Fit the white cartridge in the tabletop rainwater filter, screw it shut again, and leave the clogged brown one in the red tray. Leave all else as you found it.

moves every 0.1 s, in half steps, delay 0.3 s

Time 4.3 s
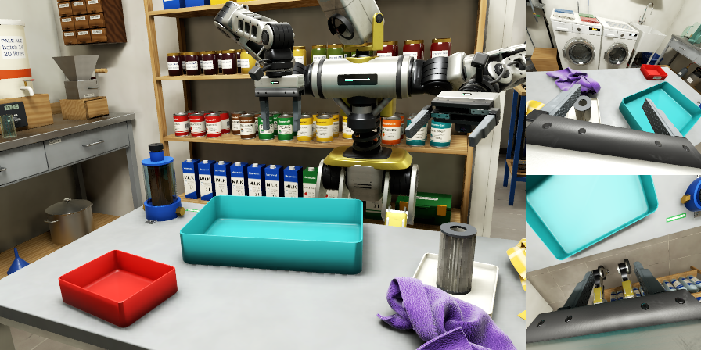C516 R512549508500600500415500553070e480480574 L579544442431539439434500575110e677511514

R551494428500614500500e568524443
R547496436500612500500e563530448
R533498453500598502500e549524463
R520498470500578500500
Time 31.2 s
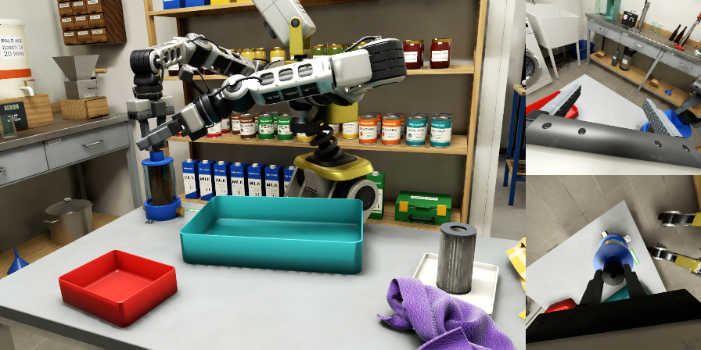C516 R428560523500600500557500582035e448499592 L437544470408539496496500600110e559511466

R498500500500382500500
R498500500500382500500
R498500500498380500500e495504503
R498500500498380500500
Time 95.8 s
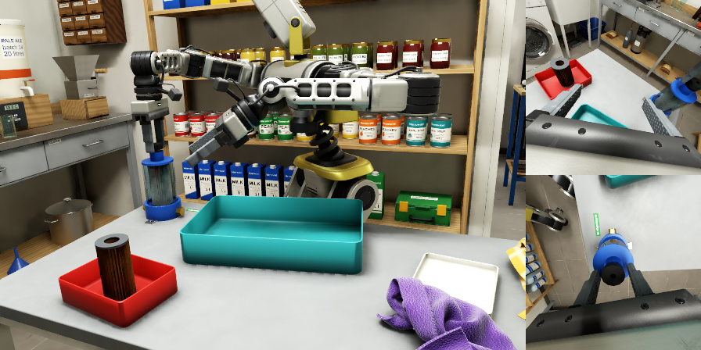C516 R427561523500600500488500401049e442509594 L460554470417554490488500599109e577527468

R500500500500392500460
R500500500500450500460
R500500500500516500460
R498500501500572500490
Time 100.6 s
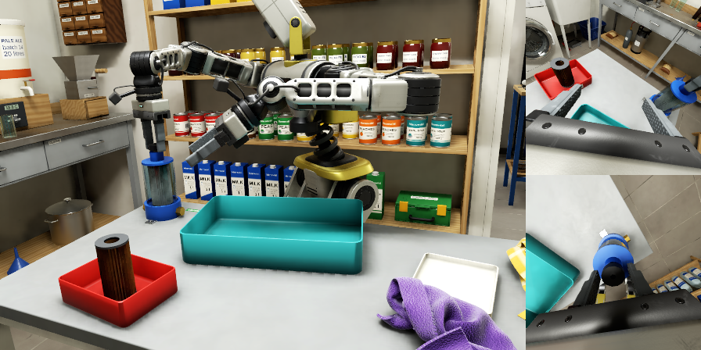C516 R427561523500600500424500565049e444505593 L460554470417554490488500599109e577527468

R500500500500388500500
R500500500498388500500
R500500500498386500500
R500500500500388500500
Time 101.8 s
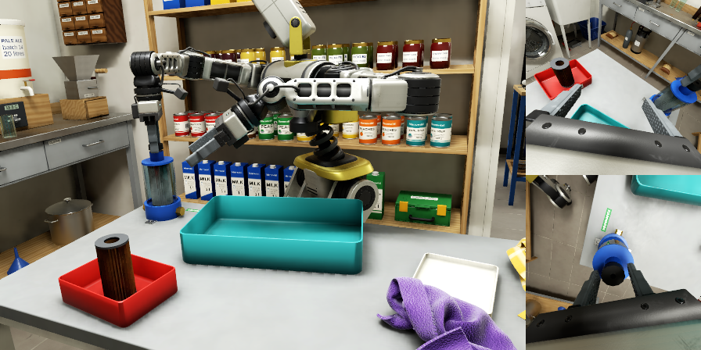C516 R428561523500600500526500403049e442510594 L460554470417554490488500599109e577527468

R500500502500572500490
R500500500502604500490e506486500
R500500500502616500490
R500500500500618500500
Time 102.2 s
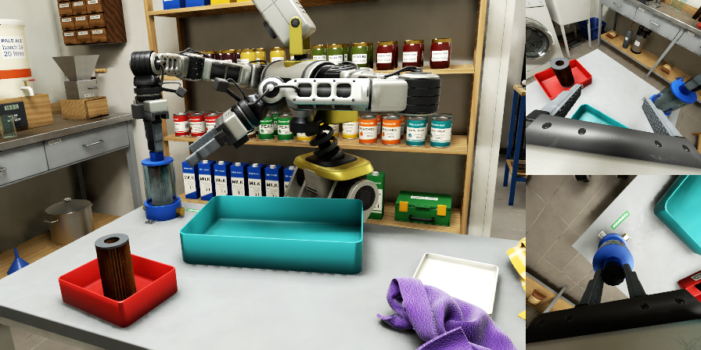C516 R428561523500600500557500418036e442511594 L460554470417554490488500599109e577527468

R500500500500618500500
R500500500500618500500
R500500500500616500500
R500500500500616500500
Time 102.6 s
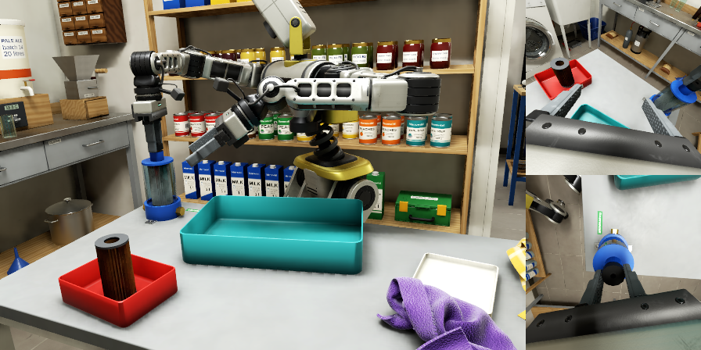C516 R428561523500600500479500402036e442509594 L460554470417554490488500599109e577527468

R500500500500618500500
R499500498500610500500
R499500498500570500500
R499500498500526500500
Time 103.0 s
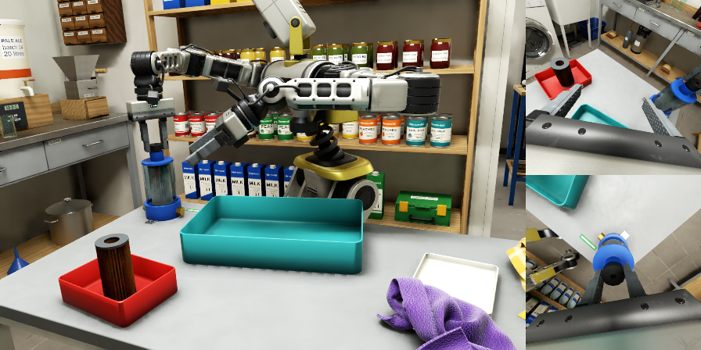C516 R428561523500600500411500454036e443507594 L460554470417554490488500599109e577527468

hold
hold
R499500498500544500500
R499500498500590500500
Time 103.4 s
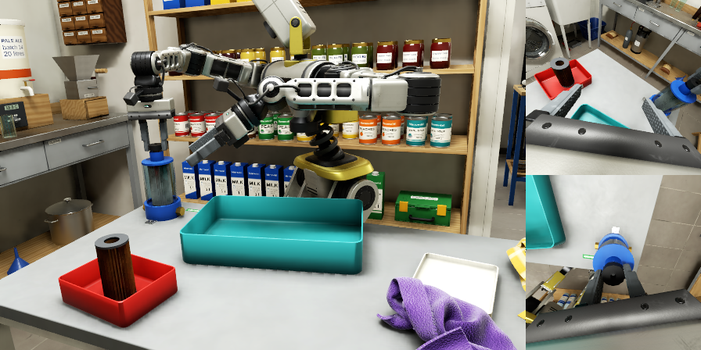C516 R428561523500600500400500505036e443506594 L460554470417554490488500599109e577527468

R499500498500606500500e507488496
R498500500500608500500
R498500500500610500500
R496500499500610500500
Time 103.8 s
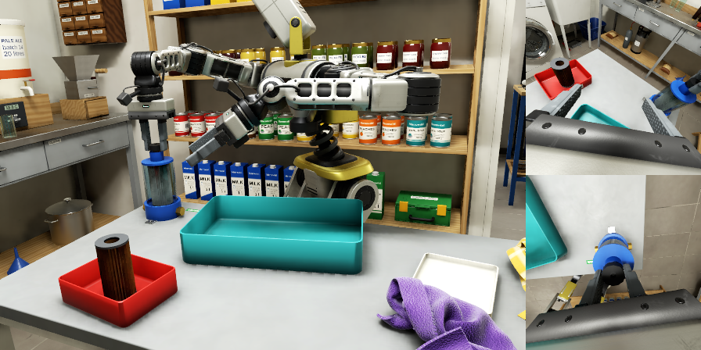C516 R428561523500600500407500537036e443506594 L460554470417554490488500599109e577527468

R496500499500608500500
R496500499500608500500
R496500499500610500500
R500500500500490500500
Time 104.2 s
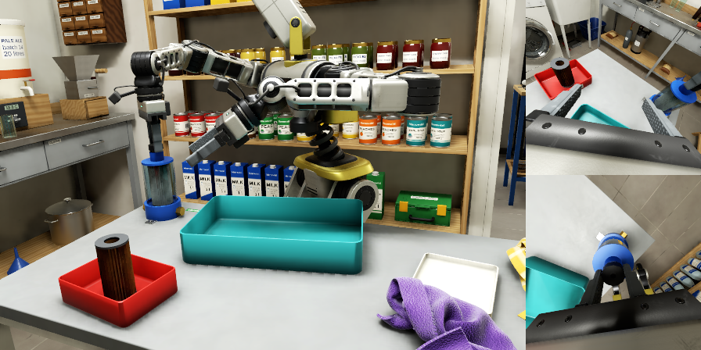C516 R428561523500600500463500593035e445503593 L460554470417554490488500599109e577527468

R500500500500446500500
hold
hold
hold
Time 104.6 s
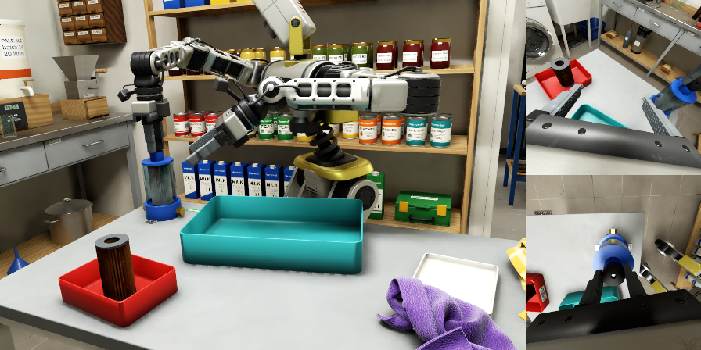C516 R428561523500600500508500600035e445503593 L460554470417554490488500599109e577527468

R500500500500512500500
R500500500500526500500
R500500500500524500500
R500500500500514500500
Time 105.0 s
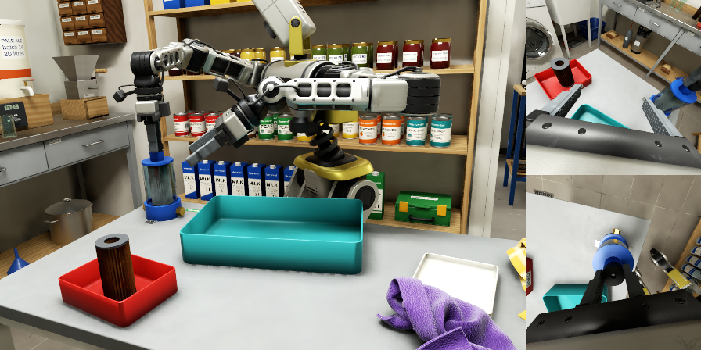C516 R428561523500600500499500600035e445503593 L460554470417554490488500599109e577527468

hold
hold
R500500500500508500530
hold
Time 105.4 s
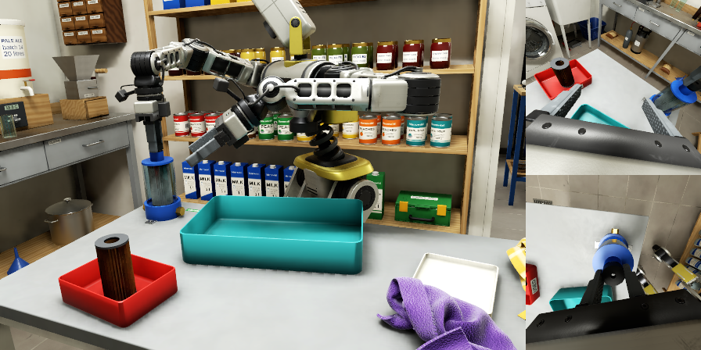C516 R428561523500600500508500600035e445503593 L460554470417554490488500599109e577527468

hold
R500500500500502500500
R500492500500500500509
R500478500
R500456500500500500525
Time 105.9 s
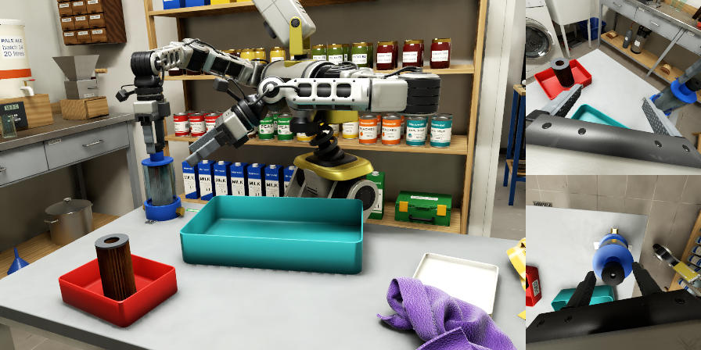C516 R428561523500600500511500599065e445503593 L460554470417554490488500599109e577527468

R500428500
R498410500500500500512
R500406498
R500422500
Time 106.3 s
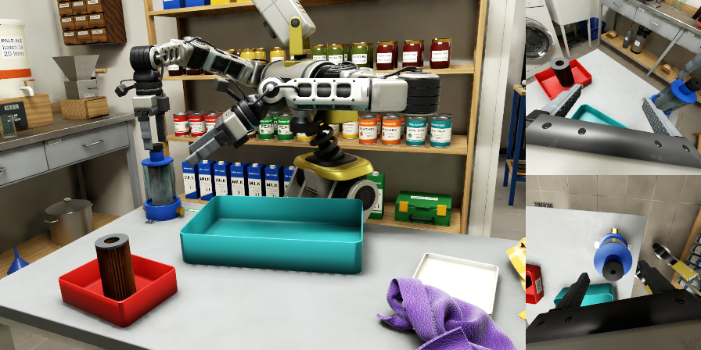C516 R428556523500600500511500599099e446501593 L460554470417554490488500599109e577527468

R500446500
R500470500
hold
hold
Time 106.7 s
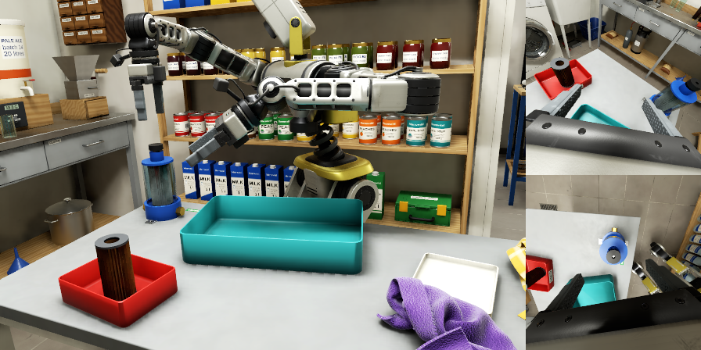C516 R428537523500600500511500599110e452495590 L460554470417554490488500599109e577527468

hold
hold
hold
hold
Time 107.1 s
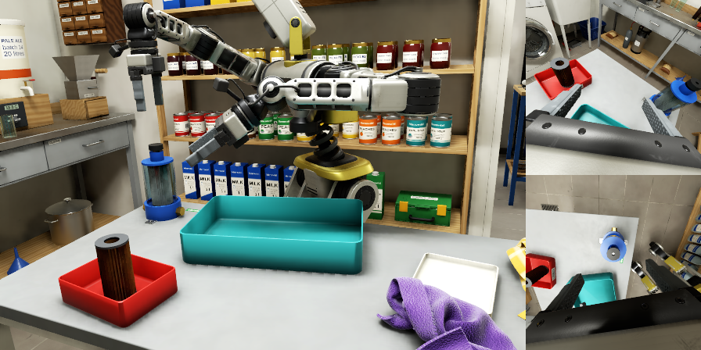C516 R428533523500600500511500599110e454494589 L460554470417554490488500599109e577527468

hold
hold
hold
hold
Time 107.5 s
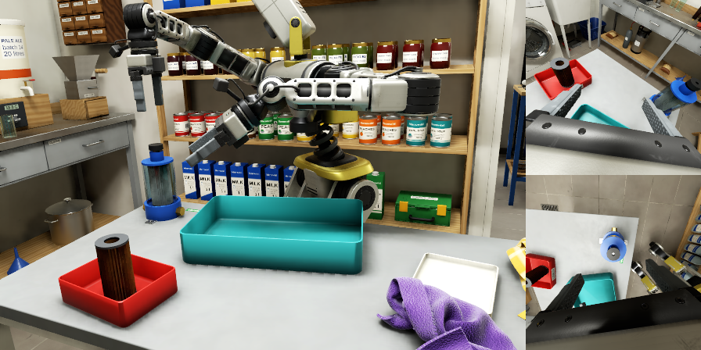C516 R428534523500600500511500599110e454494588 L460554470417554490488500599109e577527468

hold
hold
hold
hold
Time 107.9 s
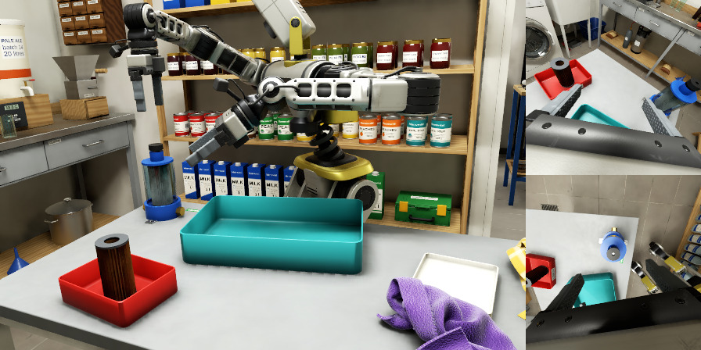C516 R428534523500600500511500599110e453495588 L460554470417554490488500599109e577527468

done
